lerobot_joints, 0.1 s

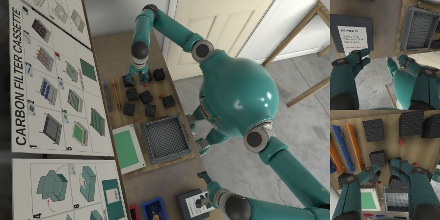R joints 84 88 -35 126 -79 101 70, 415 -277 133, 6 -1 -100, -99 14 -6, 26, tips 0 -22 145, 12 21 147, -12 21 147. L joints 63 119 -23 123 -45 77 -64, 368 297 185, -1 -33 -94, -14 -93 33, 67, tips 0 43 145, 12 -42 147, -12 -42 147. Torso joints 375. Base. Camera 608 233 1004, -27 -33 -91, -90 42 11
{"right_j1.pos": 84.2, "right_j2.pos": 87.5, "right_j3.pos": -34.8, "right_j4.pos": 126.5, "right_j5.pos": -79.4, "right_j6.pos": 101.4, "right_j7.pos": 70.4, "right_grip.pos": 20, "right_thumb_x.pos": 0.0, "right_thumb_y.pos": -22.0, "right_thumb_z.pos": 145.5, "right_index_x.pos": 11.5, "right_index_y.pos": 20.7, "right_index_z.pos": 146.9, "right_middle_x.pos": -11.5, "right_middle_y.pos": 20.6, "right_middle_z.pos": 146.9, "left_j1.pos": 63.0, "left_j2.pos": 119.0, "left_j3.pos": -22.6, "left_j4.pos": 122.6, "left_j5.pos": -45.4, "left_j6.pos": 77.3, "left_j7.pos": -63.9, "left_grip.pos": 53, "left_thumb_x.pos": 0.0, "left_thumb_y.pos": 42.8, "left_thumb_z.pos": 145.4, "left_index_x.pos": 11.5, "left_index_y.pos": -41.6, "left_index_z.pos": 146.5, "left_middle_x.pos": -11.5, "left_middle_y.pos": -41.6, "left_middle_z.pos": 146.5, "t1.pos": 374.5, "forward.pos": 0.0, "left.pos": 0.0, "turn_left.pos": 0.0}

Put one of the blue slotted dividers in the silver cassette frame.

{"right_j1.pos": 83.5, "right_j2.pos": 83.8, "right_j3.pos": -37.0, "right_j4.pos": 119.0, "right_j5.pos": -87.3, "right_j6.pos": 100.1, "right_j7.pos": 64.1, "right_grip.pos": 20, "right_thumb_x.pos": 0.0, "right_thumb_y.pos": -22.3, "right_thumb_z.pos": 145.8, "right_index_x.pos": 11.5, "right_index_y.pos": 20.9, "right_index_z.pos": 147.0, "right_middle_x.pos": -11.5, "right_middle_y.pos": 20.9, "right_middle_z.pos": 147.0, "left_j1.pos": 62.9, "left_j2.pos": 119.0, "left_j3.pos": -22.6, "left_j4.pos": 122.5, "left_j5.pos": -45.4, "left_j6.pos": 77.3, "left_j7.pos": -64.0, "left_grip.pos": 53, "left_thumb_x.pos": 0.0, "left_thumb_y.pos": 42.5, "left_thumb_z.pos": 145.8, "left_index_x.pos": 11.5, "left_index_y.pos": -41.9, "left_index_z.pos": 146.9, "left_middle_x.pos": -11.5, "left_middle_y.pos": -41.9, "left_middle_z.pos": 146.9, "t1.pos": 374.5, "forward.pos": -0.1, "left.pos": 0.0, "turn_left.pos": 0.0}
